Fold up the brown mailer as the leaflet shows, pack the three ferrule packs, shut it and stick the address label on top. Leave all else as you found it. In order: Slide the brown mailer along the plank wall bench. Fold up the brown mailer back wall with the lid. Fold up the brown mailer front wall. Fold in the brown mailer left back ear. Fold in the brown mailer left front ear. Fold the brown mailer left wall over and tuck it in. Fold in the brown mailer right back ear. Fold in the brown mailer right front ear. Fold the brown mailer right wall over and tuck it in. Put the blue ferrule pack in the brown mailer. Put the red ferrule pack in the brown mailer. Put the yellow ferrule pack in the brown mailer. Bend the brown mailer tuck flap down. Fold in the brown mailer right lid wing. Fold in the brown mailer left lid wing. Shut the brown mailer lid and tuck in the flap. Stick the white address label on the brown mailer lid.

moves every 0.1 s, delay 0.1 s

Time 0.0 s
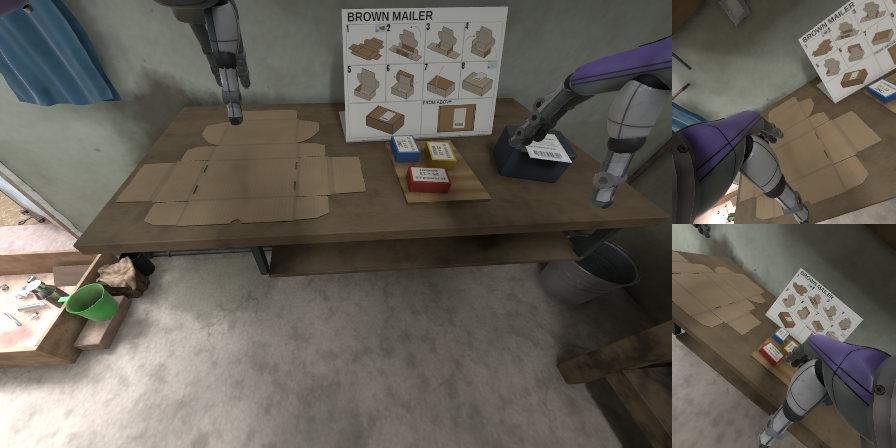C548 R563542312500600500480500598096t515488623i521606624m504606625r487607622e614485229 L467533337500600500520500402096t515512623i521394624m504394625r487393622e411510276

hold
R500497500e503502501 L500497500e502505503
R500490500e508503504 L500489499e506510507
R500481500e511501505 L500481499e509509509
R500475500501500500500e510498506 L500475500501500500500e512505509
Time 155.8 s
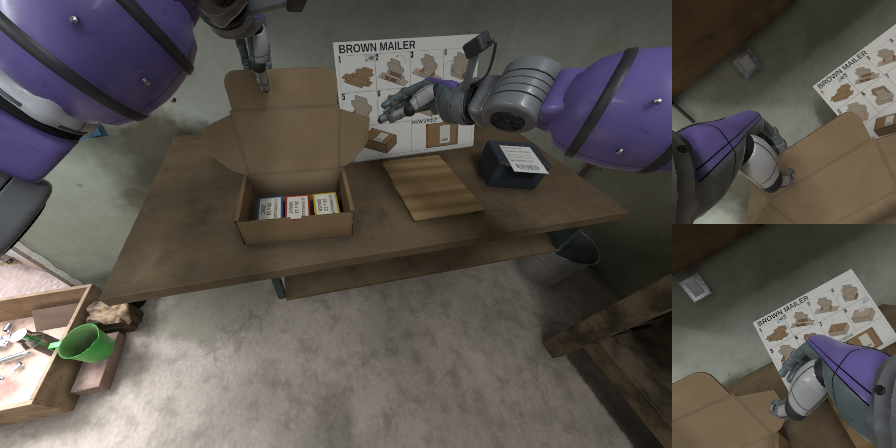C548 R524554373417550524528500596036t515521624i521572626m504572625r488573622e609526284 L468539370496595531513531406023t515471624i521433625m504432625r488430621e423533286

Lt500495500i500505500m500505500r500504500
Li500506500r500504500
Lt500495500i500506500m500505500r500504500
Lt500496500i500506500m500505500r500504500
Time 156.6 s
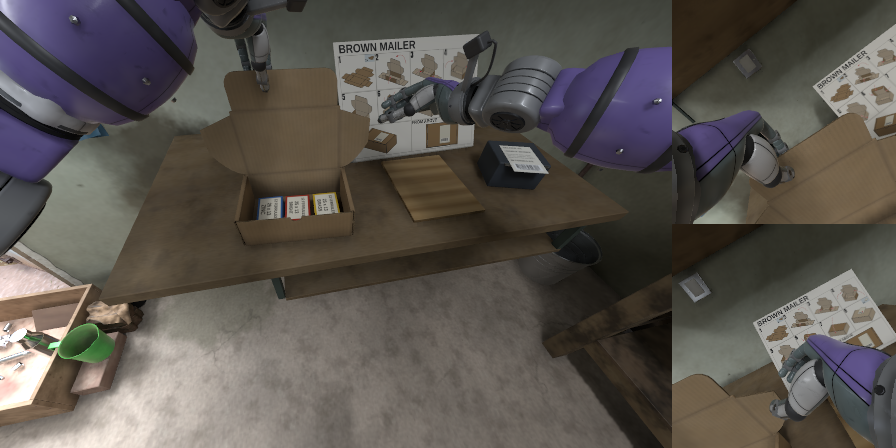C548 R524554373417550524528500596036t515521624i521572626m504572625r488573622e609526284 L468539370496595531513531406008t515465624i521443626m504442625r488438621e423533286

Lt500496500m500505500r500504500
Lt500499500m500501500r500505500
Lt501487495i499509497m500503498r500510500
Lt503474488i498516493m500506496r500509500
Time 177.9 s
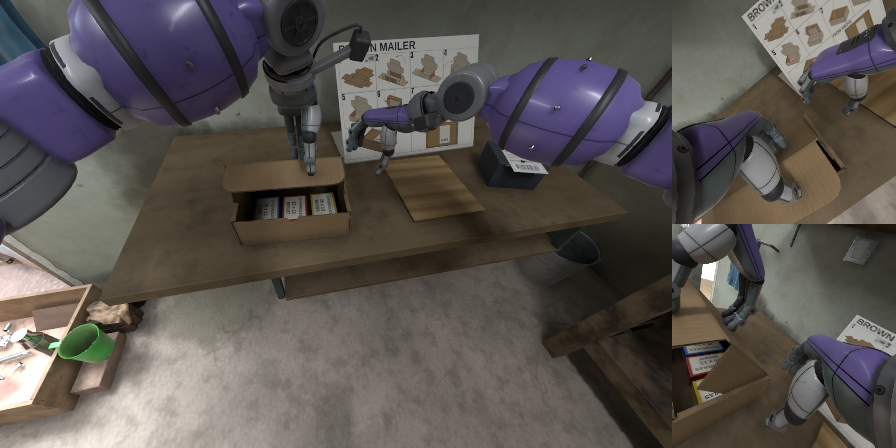C548 R513577369477597504431480570068t515506625i521588626m504588625r488588621e593535298 L488564346503597474512474404057t515489624i521417625m504417626r487417622e431527289

R483506514500485488500
R483507515500485487500
R484507514500485487500
R482515509500488490500
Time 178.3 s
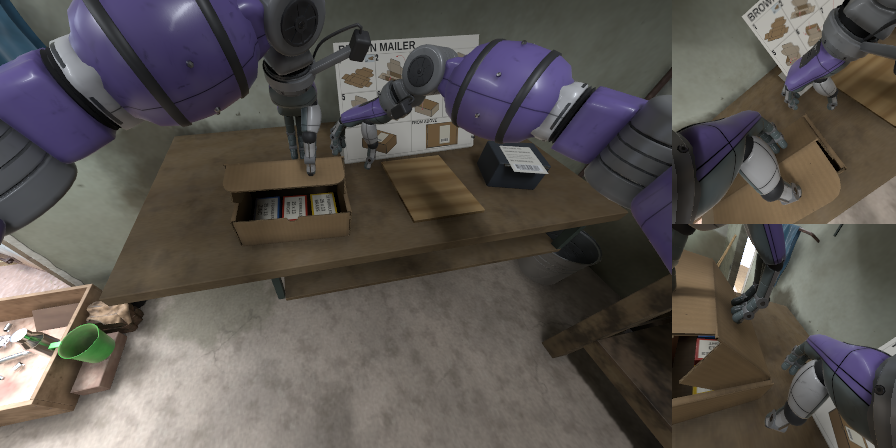C548 R507580375494600500415495552068t515506625i521588626m504588625r488588621e577535306 L488564346503597474513474404057t515489624i521417625m504417626r487417622e431527289

R480530501500493494500
R485535493500498497500e490512502
R493526490e502506499
R499514491e506505498
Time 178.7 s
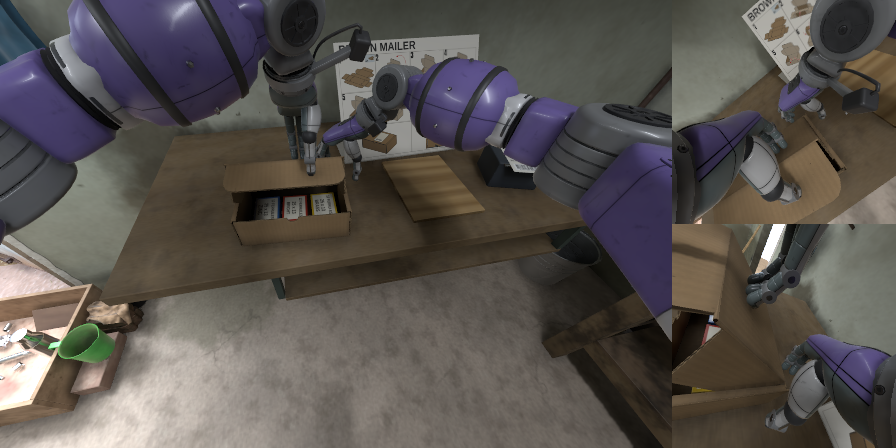C548 R501591373500600500412500547068t515506625i521588626m504588625r488588621e570538308 L488564346503597474512474404057t515489624i521417625m504417626r487417622e431527289

Re505503498
Lm500500499
R500501499
hold
L499501499504500500500t500497500i500501500r500502500
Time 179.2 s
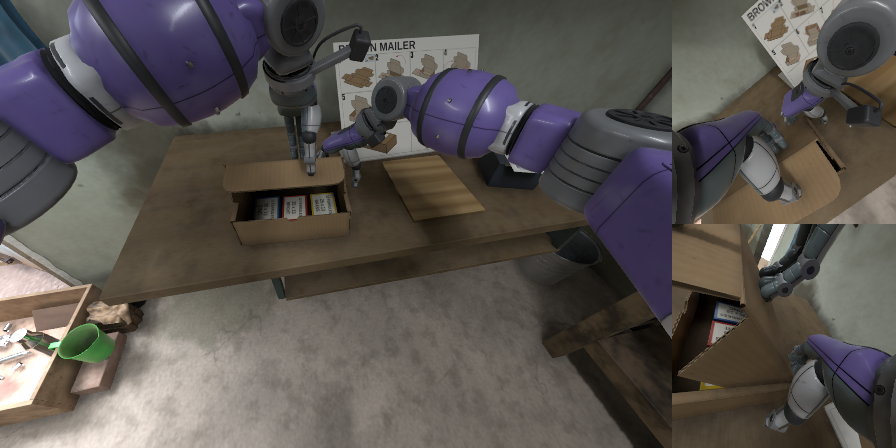C548 R501593372500600500412500547068t515506625i521589625m504588625r488588621e572539308 L488564346503596474512474404057t515489624i521417625m504417625r487417622e431527289

L498504497512500501500t500493500i500504500m500502500
L496506495517499502500t500489499i500506500m500503500r500505500
Ri501498500 L496507494519499503500t500488499i500506500m500504500r500505500
L496508495519500503500t499495500i500503500m500502500e483504493
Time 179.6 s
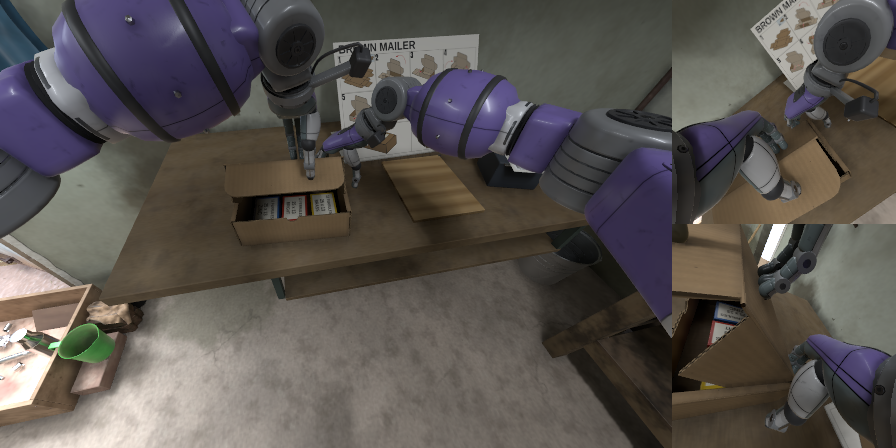C548 R501593372500600500412500547068t515506625i520589625m504588625r488588621e572539308 L487565345501600492513491401049t516484624i521421625m504419625r487420622e424529287

L498508496518500502500t499495500i500504500m500503500r500504500
L498508498518500502500t499495500i500504500m500503500r500504500
L499509499518500502500r500504500
Ri501497500 L499509499519500503500t499495499m500502500
